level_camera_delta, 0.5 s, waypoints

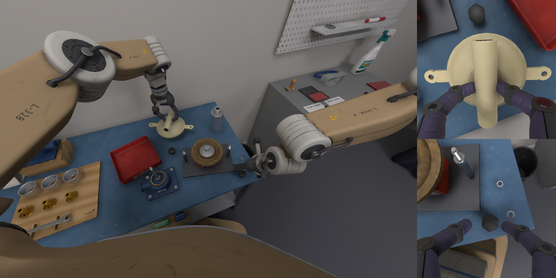R 143 513 242, -14 92 36, 99 12 8, 39, tips 0 -28 146, 0 28 146. L -183 474 467, 0 100 0, -100 0 7, 22, tips 0 19 145, 0 -20 146. Base. Head 7 53. Camera 603, 0 80 60, 100 0 0

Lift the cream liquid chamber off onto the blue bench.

R500500500500500500501t500501500i500500500 L497553504501505501485t500463477i500551462
